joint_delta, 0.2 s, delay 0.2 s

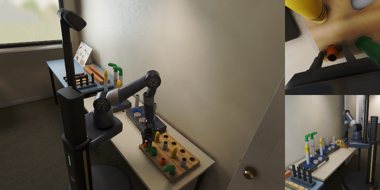R joints 50 64 109 0 8 -35, 271 -249 48, 0 0 -100, -25 -97 0, 62. Torso joints 585. Base. Camera -616 -822 1085, 70 52 -49, 63 -77 8

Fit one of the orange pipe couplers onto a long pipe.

R499500500500500502472 B500500500
